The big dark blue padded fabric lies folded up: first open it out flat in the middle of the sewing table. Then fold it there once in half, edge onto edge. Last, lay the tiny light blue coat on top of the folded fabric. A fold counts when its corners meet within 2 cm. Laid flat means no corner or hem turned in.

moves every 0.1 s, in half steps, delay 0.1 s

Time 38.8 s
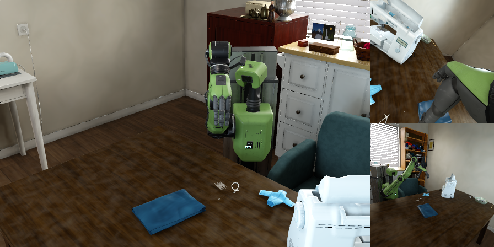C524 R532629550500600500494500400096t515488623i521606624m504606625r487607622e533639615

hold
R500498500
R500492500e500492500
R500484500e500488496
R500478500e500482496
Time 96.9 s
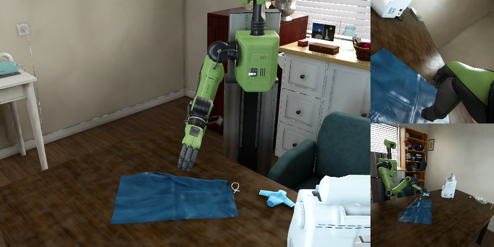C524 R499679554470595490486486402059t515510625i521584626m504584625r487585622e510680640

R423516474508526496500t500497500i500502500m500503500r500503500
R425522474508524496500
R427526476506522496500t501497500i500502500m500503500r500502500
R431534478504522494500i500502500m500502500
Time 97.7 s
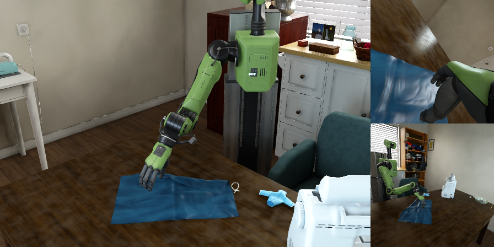C524 R469692544479597508453497412069t515505625i521589626m504589625r488590622e499670631

R492558498498502498500
R498546502
R498532500500500498500
R490516494500500500500
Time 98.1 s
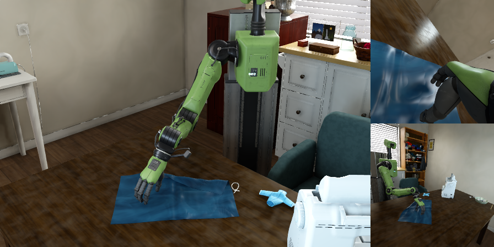C524 R466704543481598508450498413070t515504625i521589626m504589625r487590622e500671632

R478504487500500502500
R465504481
R459504479502498504500t501502500
R461504481t501503500
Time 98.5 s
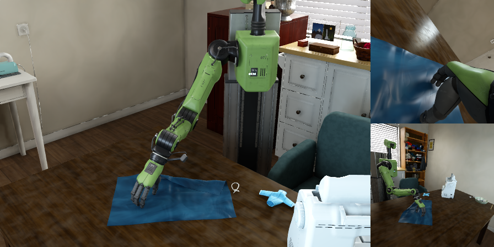C524 R462706541481598508450498414071t514502624i521589626m504589625r487590622e499668629

R470502485i500501500
R482488493500500502500t502503500
R492470498t501502500r500498500
R502446506498500504500i500499500m500499500r500499500
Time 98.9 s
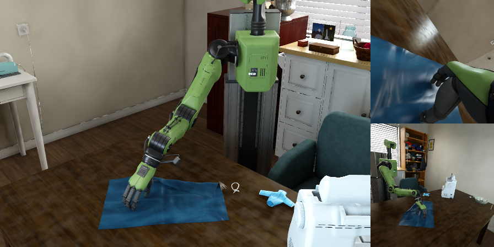C524 R456705537479597509451498413069t515505624i521589626m504589625r487590622e498664625

R510432516496498508500t500502500i500497500m500497500r500497500
R519434531492498510500t500505500i500499500m500499500r500496500
R525446543488500510500t500513500i500495500m500497500r500496500
R527460547486500508500t500501500i500500499m500499500
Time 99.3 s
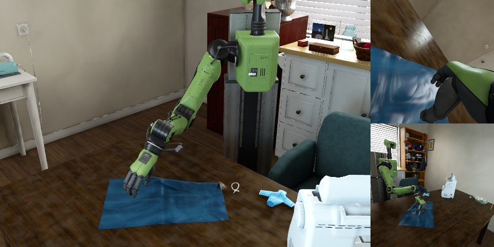C524 R458692541474596506452492413065t515507624i521588626m504588625r487587622e496666629

R527470543486500506500t500509500i500494500m500495500r500498500
R523480535490498504500t500497500i500497500m500497500
R519488525492498502500t500505500i500496500m500499500
R510496512t500496500i500499500m500499500
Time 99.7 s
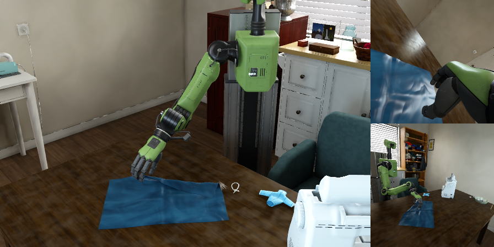C524 R463685550469595496453481414053t515515624i521583625m504584625r487584622e492671641

R502500502500500500500
Ri500501500
Rm500499500
R502498502t500495500i500504500m500503500r500503500
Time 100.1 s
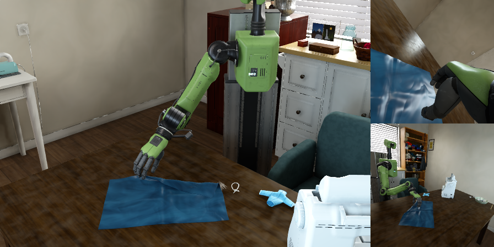C524 R464684551468595494453479414055t515512624i521582625m504583625r487583622e492672643

R498500510504506498500t500487500i500512500m500512500r500512500
R497502520508512494500t500484500i500514500m500516500r500515500
R495502530512516492500t500488500i500512500r500512499
R495504540516522490500
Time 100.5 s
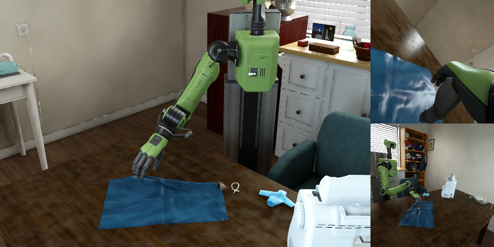C524 R464685554470595499449483416078t515500625i521593626m504594626r487594622e492672643

R495508546520524489500r500502500
R493512544520524489500
R493516542522522489500
R493520542524522489500
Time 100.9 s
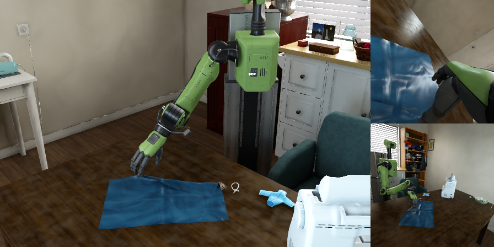C524 R463686563479597515435498424090t515494625i521599625m504599625r487600622e490670642

R493530540524518489500
R491538536524516491500
R493546526520510491500
R495548518516506494500
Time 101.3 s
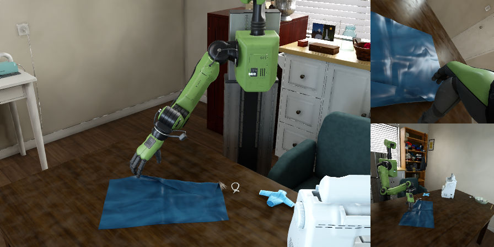C524 R462693573490593535425516436089t515494625i521599625m504599625r487600622e490670641

R498540510510502496500
R500528506504500498500
R512514506
R528504507498498498500
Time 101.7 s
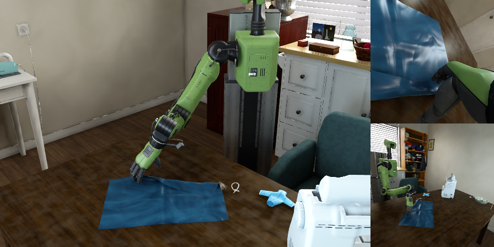C524 R462701576495591542424524439089t515494625i521599625m504599625r487600622e492671641

R542500509498496498500
R552500511496496496500
R560500512496494496500
R562498516496490496500
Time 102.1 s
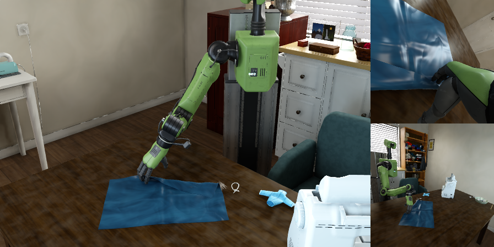C524 R470702578495591540426524437089t515494625i521599625m504599625r487600622e495674644

R564498516494490494500
R564498514494492492500
R566500512492492492500
R564500512492492492500
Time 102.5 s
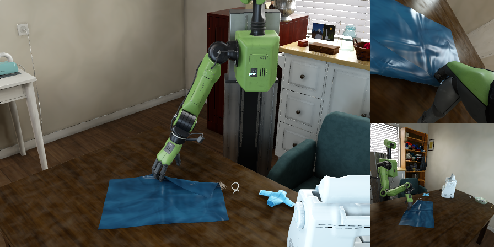C524 R484702581496593536432524431089t515494625i521599625m504599625r487600622e500679648

R564498514490490492500
R564498512490490490500
R564498512490488490500
R564496510490488490500
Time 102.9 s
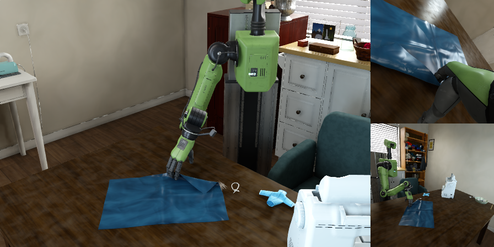C524 R498701584500596528438522424089t515494625i521599625m504599625r487600622e506684653

R562494510490486490500
R562494512492486490500
R562490510492486490500
R562490510492486490500
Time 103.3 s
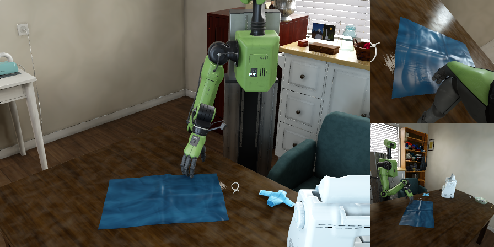C524 R511700586504598521448520417089t515494625i521599625m504599625r487600622e515688657

R562490510492484490500
R560492512494484490500
R560494512494484488500
R560496512494484488500
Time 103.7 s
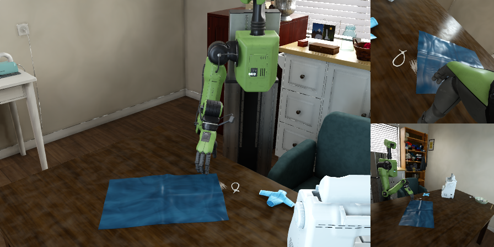C524 R525698588509598516460518410089t515494625i521599625m504599625r487600622e524691660

R562498512496486488500
R558492510494488488500
R540466501486490492500
R516438488478490501500r500499500
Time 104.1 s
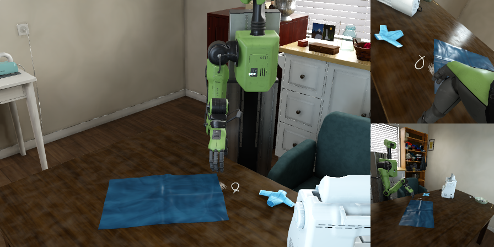C524 R538697591516598512471517406089t515494625i521599625m504599625r487600622e536693664

R491438472474492509500t500505501i500497501m500498500
R471454461476492515500t500503500i500497500m500497500r500497500
R457466453481494521500t500506501i500497500m500498500r500497500
R445474450485496522500t500516501i500492501m500495500r500496500
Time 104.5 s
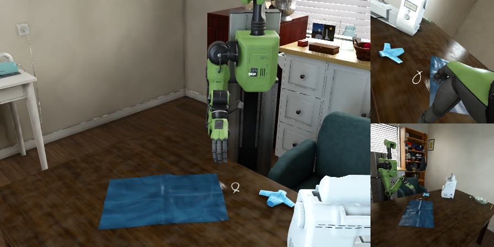C524 R537685585510599496477498403084t515498625i521597626m504597625r487599622e536692659

R438480448489498522500t500500499i500499500m500499500r500497500
R438484448493500520500t500505500i500496500m500497500r500496500
R436486448495502520500t500494499i500502499m500497500
R434488448497502518500t500500499i500498499m500496500r500497500
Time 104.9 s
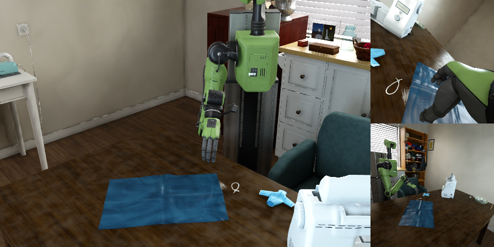C524 R524680573494599487480486403074t515504625i521593626m504594625r487594622e524689652

R441490454498504516500t500498500i500501500m500499500r500498500
R447494461500502514500t500511500i500494500m500497500r500498500
R459496471500502510500t500502500i500498500m500499500
R471498481500502506500t500512500i500492500m500496500
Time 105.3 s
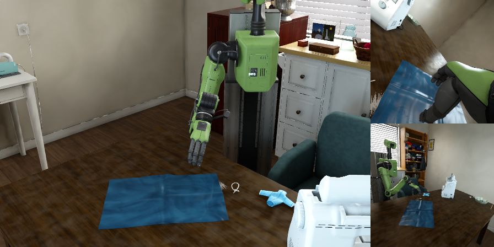C524 R510678563482597487481483403070t515505625i521591626m504591625r487591622e515685646

R486500490500500504500t500495499i500501500m500499500
R496500498
Rm500501500
hold
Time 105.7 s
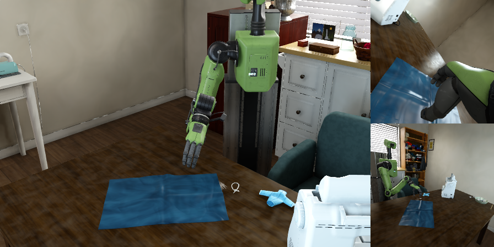C524 R506678560478597487481483403066t515507625i521588626m504589625r487590622e513683644

R496500500500502500500
R480504497500506500500
R460510491500512502500
R436518484502518502500
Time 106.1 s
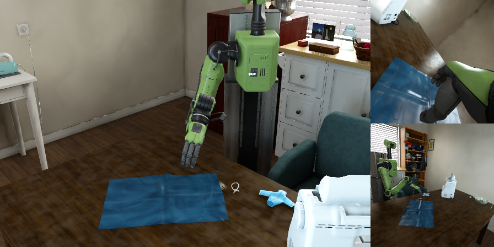C524 R504678560478597488479483404070t515504624i521589626m504589625r487590622e511683644

R415522478502524500500r500499500
R407522479500528498500
R405522479498530498500
R403522481498530496500
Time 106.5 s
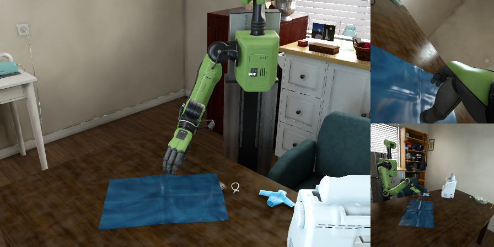C524 R488683556476597493462484409070t515504624i521589626m504589625r487590622e502679644

R403522481498530496500t500501500i500499500
R409520481498530494500
R413518482498532492500
R418518484498532490500
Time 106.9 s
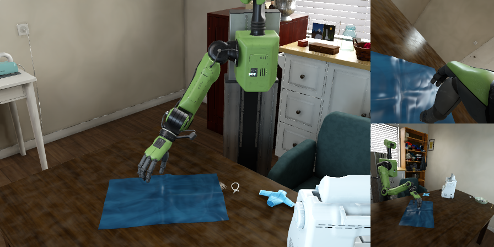C524 R467688551479598497442485420069t515505624i521589626m504589625r487590622e494672641

R422518484496530490500
R426516486496530488500
R430514488498530488500m500499500
R436514488496528486500
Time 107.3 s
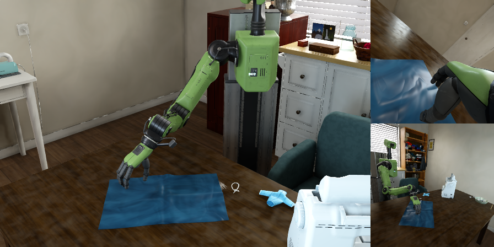C524 R450692548488599499424490436069t515505624i521588626m504589625r487590622e490665635

R438514488496528486500
R444512492494524488500
R452510495492520492500
R464508497492516494500
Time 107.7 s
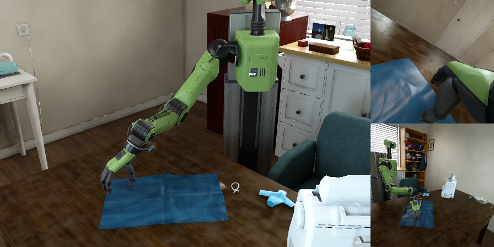C524 R437695545498600497411497454068t515505624i521588626m504588625r487590622e488657626

R474504497494510496500
hold
R498500500498502500500
hold
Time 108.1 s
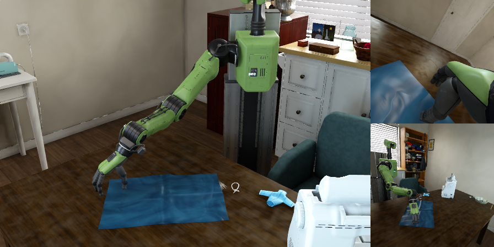C524 R431697544501600493408498461068t515505624i521588626m504588625r487590622e487652624

R500500502
hold
hold
R494510498
R490524496498500498500
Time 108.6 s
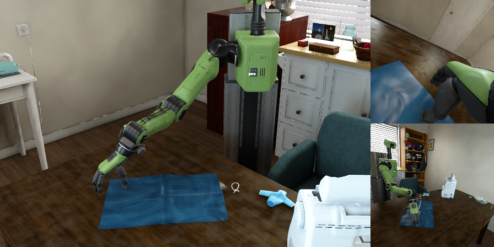C524 R431697544501600493408498462068t515505624i521588626m504588625r487590622e487653624

R492534494496500498500
R494538496
R496532500496500500500
R500524500498500500500t500502500i500498500m500499500r500498500
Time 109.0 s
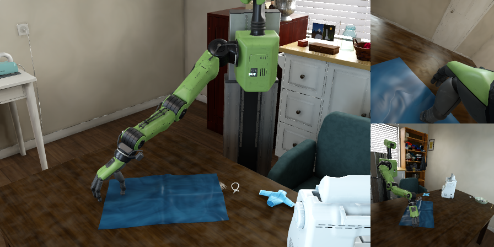C524 R430704543502600491408498462068t515505624i521588626m504588625r487590622e488651622

R502514502t500506500i500499500
R506508504t500505500i500498500m500497500r500497500
R506508504t500505501m500499500r500494500
R506508506t501511500i500495500m500497500r500494500
